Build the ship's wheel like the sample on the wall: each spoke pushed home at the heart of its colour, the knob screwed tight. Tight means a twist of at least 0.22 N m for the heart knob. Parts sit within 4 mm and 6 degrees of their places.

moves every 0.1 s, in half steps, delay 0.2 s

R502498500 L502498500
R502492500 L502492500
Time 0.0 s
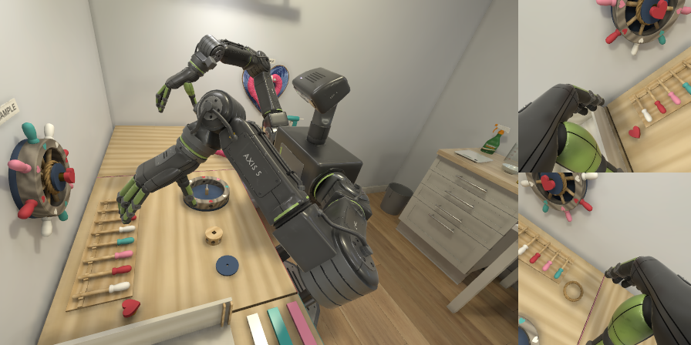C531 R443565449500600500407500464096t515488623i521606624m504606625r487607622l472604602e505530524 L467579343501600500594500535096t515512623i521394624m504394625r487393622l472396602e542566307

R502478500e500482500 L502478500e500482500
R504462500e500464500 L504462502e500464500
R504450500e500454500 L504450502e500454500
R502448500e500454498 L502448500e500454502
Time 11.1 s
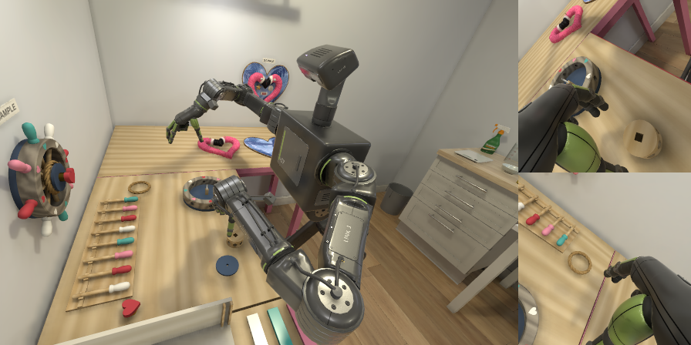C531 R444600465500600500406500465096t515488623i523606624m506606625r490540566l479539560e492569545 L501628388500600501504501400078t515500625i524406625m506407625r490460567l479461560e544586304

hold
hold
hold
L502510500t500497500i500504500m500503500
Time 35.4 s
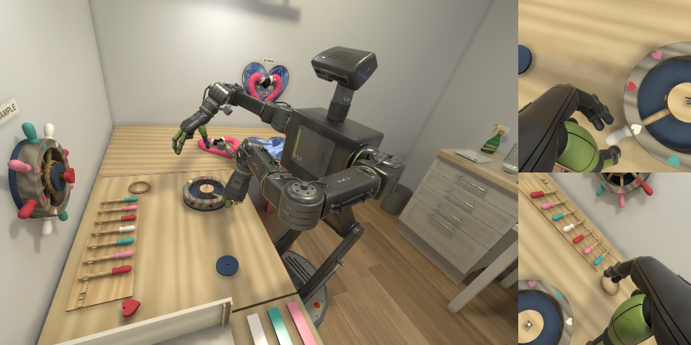C531 R455600449500600500419500442096t515488623i523606624m506606625r490540566l479539560e481568538 L497632427502585553536450579028t515475624i523431625m506432625r490459564l478460558e539575353

L502486500
hold
hold
Ll500501501 B500501500
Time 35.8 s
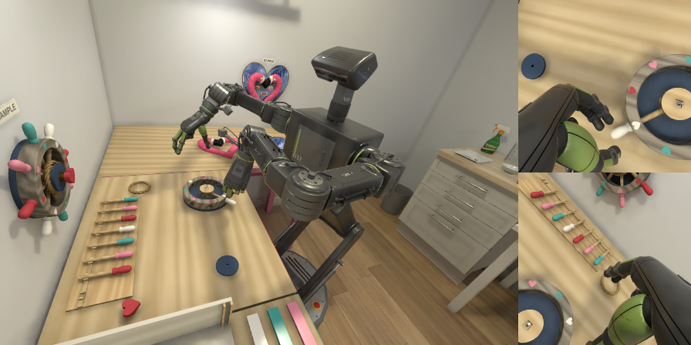C531 R455600449500600500419500442096t515488623i523606624m506606625r490540566l479539560e481568538 L497622426502585553536450579028t515475624i523431625m506432625r490460566l479460559e539569352

B502509500
B506522500
B509537500
B512547500
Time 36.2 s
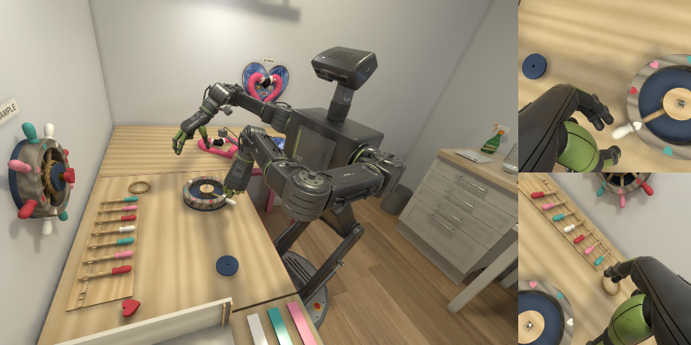C531 R456601448500600499419500442096t515488623i523606624m506606625r490540566l479539560e481568537 L498622425503585552536450579028t515475624i523431625m506432625r490460566l479461560e539569351

B513552501
B513550501
L499498508500500500500 B510543500
B507530499
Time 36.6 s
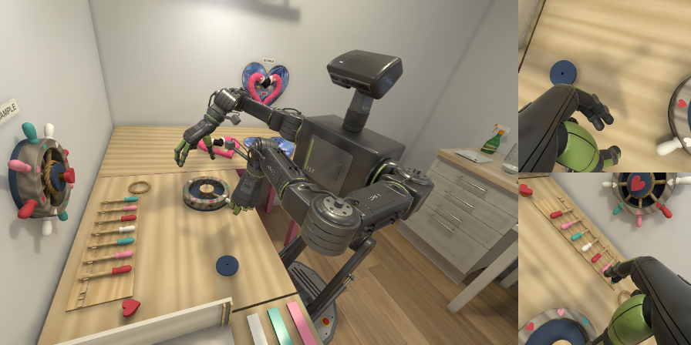C531 R465600425500600500419500441096t515488623i523606624m506606625r490540566l479539560e488568518 L507622403502585553536450579028t515475624i523431625m506432625r490460566l479461560e547569332

L499498510 B504514500
hold
hold
hold
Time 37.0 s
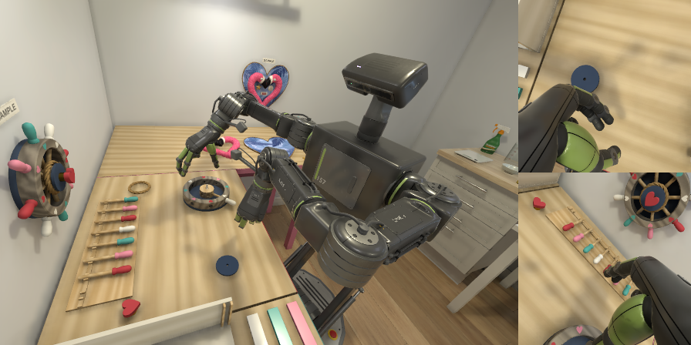C531 R469600415500600500419500441096t515488623i523606624m506606625r490540566l479539560e494568506 L511622393502585553536450579028t515475624i523431625m506432625r490460566l479461560e552569320

hold
hold
hold
hold
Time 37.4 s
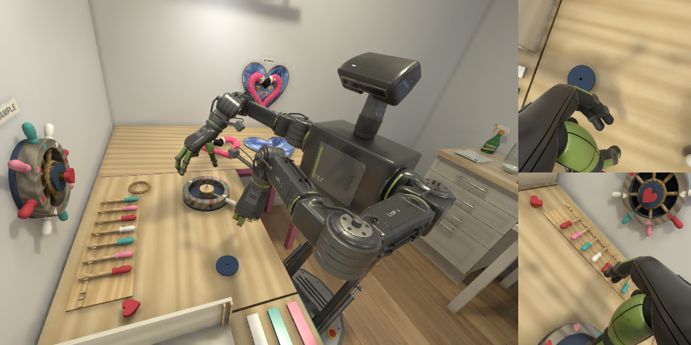C531 R468601417500600500419500442096t515488623i523606624m506606625r490540566l479539560e494568506 L510622394502585553536450579028t515475624i523431625m506432625r490460566l479461560e552569320

hold
hold
R485506492498518500500t500502501i501497501m500498500 L515484473492506501500
R465516484496536498500t500512501i501485501m500488500 L528468441484512502500
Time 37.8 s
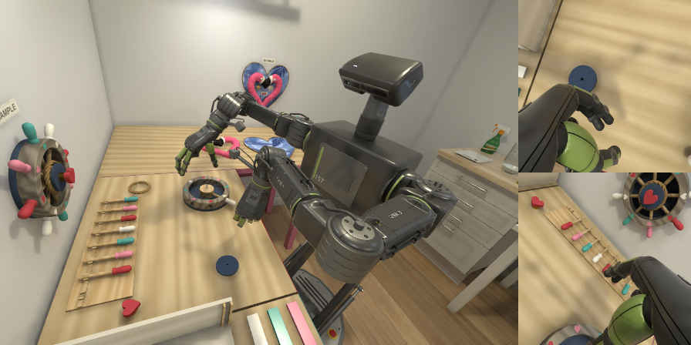C531 R468600417500600500419500442096t515488623i523606624m506606625r490540566l479539560e494568506 L510622394502585553536450579028t515475624i523431625m506432625r490460566l479461560e552569320

R450526479494552497500t500511501 L537448417479516504500
R440530476492562497500t500514501i500488500m500488500 L544434406476518504500
R436534477492568499500t500512500i500490500m500488500 L546426402474520503500
R436534477492568501500t500512500i500488500m500488500 L546424404471520505500
